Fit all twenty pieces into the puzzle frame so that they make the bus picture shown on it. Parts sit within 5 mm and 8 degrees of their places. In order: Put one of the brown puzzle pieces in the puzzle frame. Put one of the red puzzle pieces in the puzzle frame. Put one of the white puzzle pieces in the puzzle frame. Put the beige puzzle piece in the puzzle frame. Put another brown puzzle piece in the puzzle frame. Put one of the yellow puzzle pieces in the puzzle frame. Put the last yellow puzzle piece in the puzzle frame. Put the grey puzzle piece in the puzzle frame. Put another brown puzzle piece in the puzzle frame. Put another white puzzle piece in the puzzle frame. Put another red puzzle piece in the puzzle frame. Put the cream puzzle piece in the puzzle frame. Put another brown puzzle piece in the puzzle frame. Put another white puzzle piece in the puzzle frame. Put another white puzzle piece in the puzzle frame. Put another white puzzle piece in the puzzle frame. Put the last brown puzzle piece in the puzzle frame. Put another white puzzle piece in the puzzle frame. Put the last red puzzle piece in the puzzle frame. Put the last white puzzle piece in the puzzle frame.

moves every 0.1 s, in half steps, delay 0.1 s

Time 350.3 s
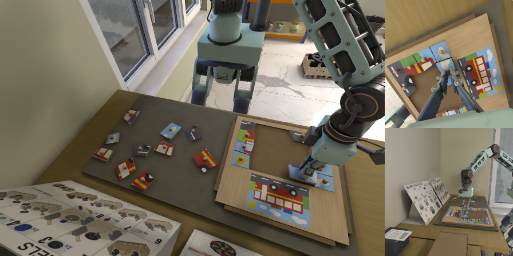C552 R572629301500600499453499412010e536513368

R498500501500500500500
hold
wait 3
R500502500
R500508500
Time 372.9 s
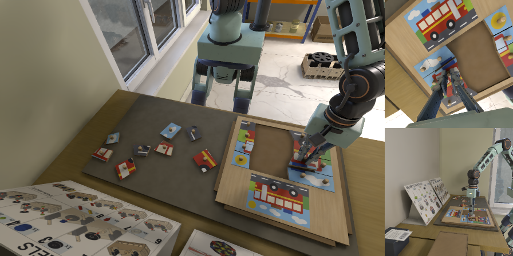C552 R577629312500600499422501562010e554505377

hold
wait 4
R500502500
R498506501500502500500
R498510501
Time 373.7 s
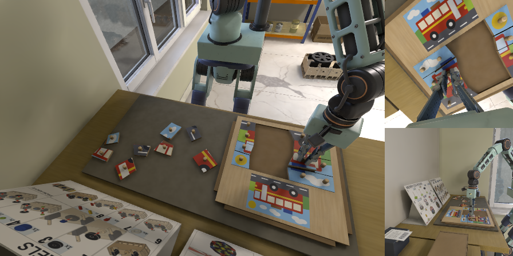C552 R577630312500600499422501562010e554505377

R500512500
R500510500
R502508499
R504506498
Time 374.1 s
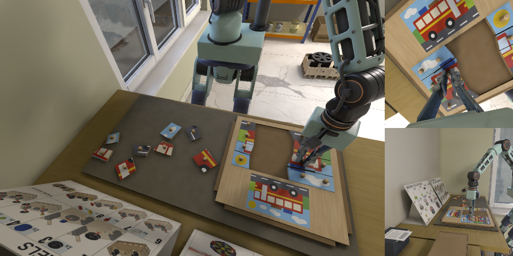C552 R577632312500600499422501563010e554506376

R504504498
R502502499500500500520
hold
hold
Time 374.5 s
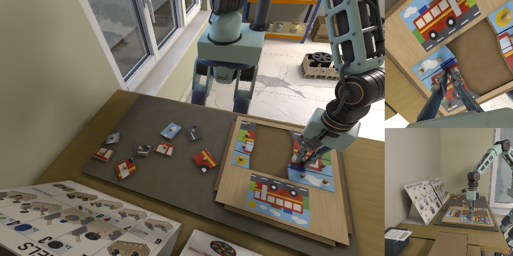C552 R577633312500600499422501563020e555507376

hold
hold
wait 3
R500488500
R498476501
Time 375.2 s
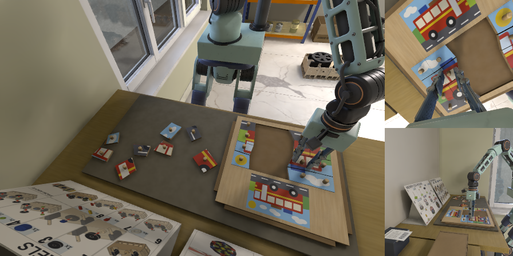C552 R577633312500600499422501563031e554506376

R491468504500494500500
R480466510500486500500
R465470515500476500500
R448474521500468500500
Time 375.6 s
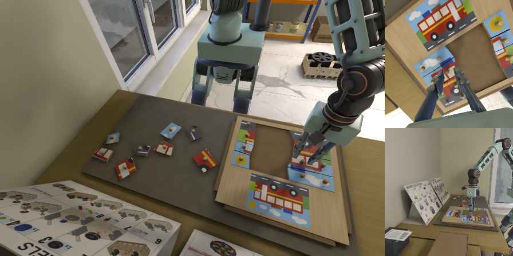C552 R574626313501600499418501557031e550500380

R433482528500466500500
R422488535501466502500
R413494540501464502500e439470521
R410498539500464500500
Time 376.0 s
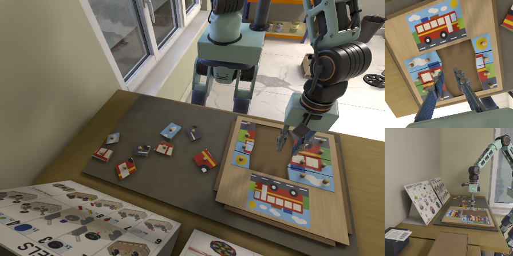C552 R559622320500600499406501533031e539493385

R406500541502466499500
R407502542503466501500
R406502541501466502500
R406500541501464502500
